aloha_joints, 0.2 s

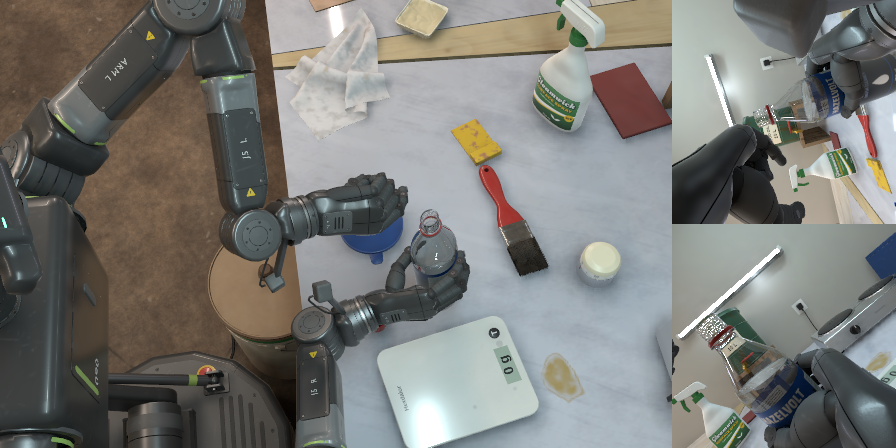R joints 74 11 -107 90 -33 -72 -171, 575 111 146, 60 79 -8, 79 -58 22, 52, tips 14 17 124, 22 85 125, 4 83 125, -12 83 122, -27 84 109. L joints 128 23 -129 129 35 -95 61, 501 180 251, 51 75 -42, -85 52 -11, 30, tips 15 -16 124, 15 -78 125, 6 -44 74, -10 -40 66, -21 -39 60. Torso joints 239. Camera 427 -381 1231, 0 46 -89, 99 -13 -7
[2.242, 0.407, -2.258, 2.260, 0.609, -1.663, 1.067, 0.31, 0.015, -0.016, 0.124, 0.015, -0.078, 0.125, 0.006, -0.044, 0.074, -0.010, -0.040, 0.066, -0.021, -0.039, 0.060, 1.294, 0.193, -1.862, 1.576, -0.577, -1.257, -2.985, 0.55, 0.014, 0.017, 0.124, 0.022, 0.085, 0.125, 0.004, 0.083, 0.125, -0.012, 0.083, 0.122, -0.027, 0.084, 0.109, 0.239]

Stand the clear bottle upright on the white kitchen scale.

[2.120, 0.617, -2.450, 2.430, 0.077, -1.566, 0.961, 0.31, 0.015, -0.016, 0.124, 0.015, -0.078, 0.125, 0.006, -0.044, 0.074, -0.010, -0.040, 0.067, -0.022, -0.039, 0.060, 1.380, 0.256, -1.919, 1.678, -0.509, -1.307, -2.934, 0.39, 0.017, 0.053, 0.114, 0.023, 0.067, 0.123, 0.004, 0.073, 0.124, -0.011, 0.077, 0.121, -0.026, 0.082, 0.109, 0.238]
